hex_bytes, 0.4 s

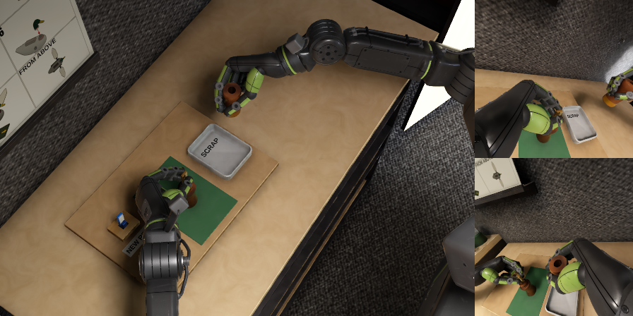R 4 1067 730, -46 62 -64, -81 0 58, 0, tips 15 38 123, 24 52 124, 6 52 124, -10 45 57, -22 42 51. L -76 1137 616, 51 50 70, 80 0 -59, 4, tips 16 -35 125, 24 -55 126, 7 -54 126, -10 -40 66, -22 -39 60. Base. Camera 2006, 2 86 50, 100 -3 0

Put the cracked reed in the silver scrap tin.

800800800800800800FF68008008008008008008008008008008008008008008008338017ED800800800FFF80D7297BD7F781F7E47F68757DB8028037D980A7FF7DA800800800
